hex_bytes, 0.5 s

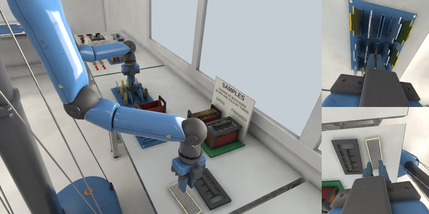R 94 596 458, 0 100 0, -86 0 -52, 20. L -165 597 1173, 0 100 0, -91 0 -42, 8. Base. Camera 1478, 1 54 84, 100 -2 0

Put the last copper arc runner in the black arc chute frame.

800800800800800800C8D7FF7FF794800800800FF5800800800
